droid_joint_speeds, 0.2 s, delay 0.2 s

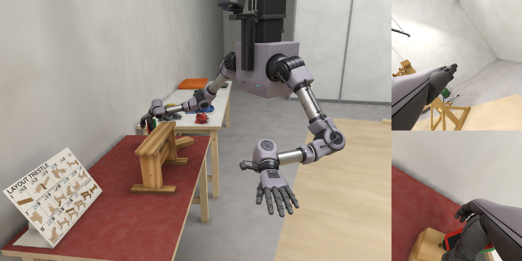R joints 18 38 58 -1 -55 48, 477 -709 156, -7 -16 -98, 56 -82 9, 77, tips 15 1 124, 25 92 125, 5 93 125, -16 100 122, -38 92 107. L joints -10 41 102 -23 -73 82, 436 609 269, 21 42 -88, -40 -79 -47, 29, tips 55 -104 74, 30 -143 97, 5 -153 102, -20 -145 97, -44 -122 85. Torso joints 578. Base. Camera 896 1153 801, -37 -86 -34, -91 41 -6

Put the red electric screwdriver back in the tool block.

[-0.25, 0.29, 0.23, 0.85, 0.27, -0.73, 0.20, 0.000, 0.000, 0.000, 0.000, 0.000, 0.000, 0.000, 0.000, 0.000, 0.000, 0.000, 0.000, 0.000, 0.000, 0.000, 0.00, 0.00, 0.00, 0.00, 0.00, 0.00, 0.70, 0.000, 0.000, 0.000, 0.000, 0.000, 0.000, 0.000, 0.000, 0.000, 0.000, 0.000, 0.000, 0.000, 0.000, 0.000, 0.000, 0.000, 0.000, 0.00]
